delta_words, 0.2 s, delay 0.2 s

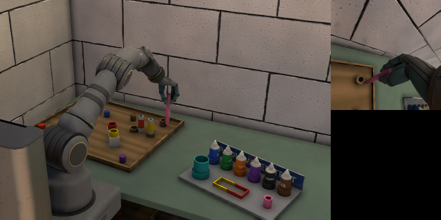R 24 707 1542, 0 100 0, 92 0 40, 7, tips 13 31 104, 20 51 106, 5 49 105. Base. Camera 1692, 1 44 90, 100 -2 0

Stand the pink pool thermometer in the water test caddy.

R up 25 close 7t501510497i499494498m500496498 B500500500
